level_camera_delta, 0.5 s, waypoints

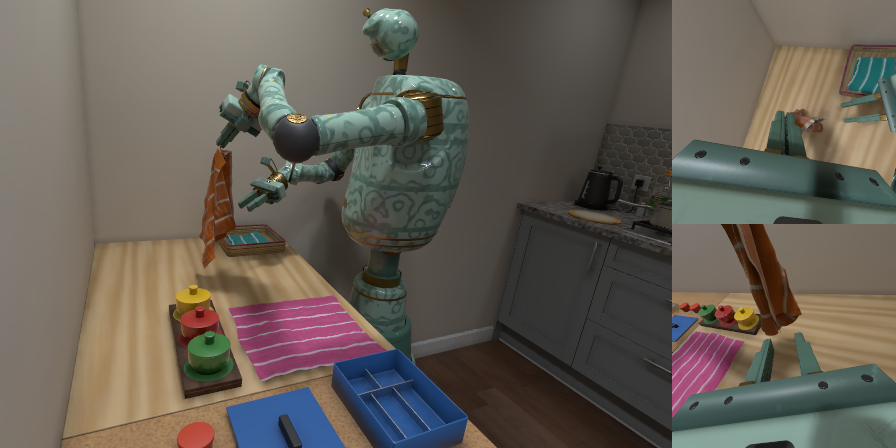R -244 323 1205, -57 44 -70, -78 -1 63, 30. L -296 125 1102, -60 77 21, 75 45 49, 2. Base. Camera 537, 3 28 96, 99 -10 0

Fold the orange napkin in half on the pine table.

R495504491500495500500 L500500500500500500503 B500500500
